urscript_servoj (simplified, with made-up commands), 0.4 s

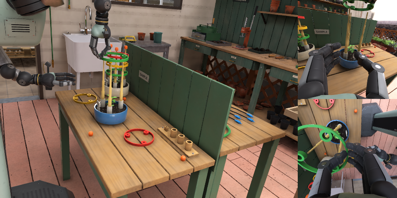R joints 113 13 -103 118 -70 17 16, 391 8 1086, -2 3 -100, -100 1 2, 0, tips 0 -9 144, 23 5 145, 0 8 147, -23 5 145. L joints -40 42 -52 116 45 27 102, 278 124 919, 93 -38 -1, -38 -93 1, 34, tips 0 27 145, 23 -25 147, 0 -25 147, -23 -25 146. Torso joints 822. Base. Camera -14 -1138 1363, 49 79 -38, 87 -49 10
right: servoj([1.9741, 0.2280, -1.7988, 2.0608, -1.2255, 0.2956, 0.2857])
right: rq_move(255)
right: set_thumb([0.000, -0.009, 0.144])
right: set_index([0.023, 0.005, 0.145])
right: set_middle([0.000, 0.008, 0.147])
right: set_ring([-0.023, 0.005, 0.145])
left: servoj([-0.6926, 0.7289, -0.9005, 2.0328, 0.7844, 0.4748, 1.7784])
left: rq_move(187)
left: set_thumb([0.000, 0.027, 0.145])
left: set_index([0.023, -0.025, 0.147])
left: set_middle([0.000, -0.025, 0.147])
left: set_ring([-0.023, -0.025, 0.146])
set_torso([0.822])
set_base([0.000, 0.000, 0.0000])

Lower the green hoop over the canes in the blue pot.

right: servoj([1.9789, 0.1691, -1.8227, 2.0262, -1.2258, 0.3051, 0.2753])
right: set_thumb([0.000, 0.003, 0.139])
right: set_index([0.023, 0.000, 0.143])
right: set_middle([0.000, 0.000, 0.143])
right: set_ring([-0.023, 0.000, 0.143])
left: servoj([-0.6924, 0.7297, -0.9000, 2.0314, 0.7840, 0.4756, 1.7804])
left: set_index([0.023, -0.024, 0.147])
set_base([0.000, 0.000, 0.0003])
